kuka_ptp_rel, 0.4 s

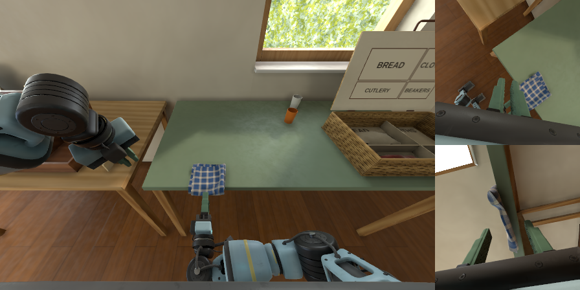R joints 61 5 -103 91 -54 -98 10, 434 43 -5, 100 0 0, 0 -1 -100, 60. L joints 107 56 -67 129 80 -100 -68, 446 243 218, 29 1 -96, 66 -73 20, 12. Torso joints 420. Base. Head 0 45. Camera 189 0 530, 71 0 -70, 0 -100 0

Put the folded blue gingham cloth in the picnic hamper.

R: PTP_REL {A1 1.60, A2 -0.18, A3 2.44, A4 -2.30, A5 1.85, A6 3.36, A7 0.70}
R: GRIP(41.6)
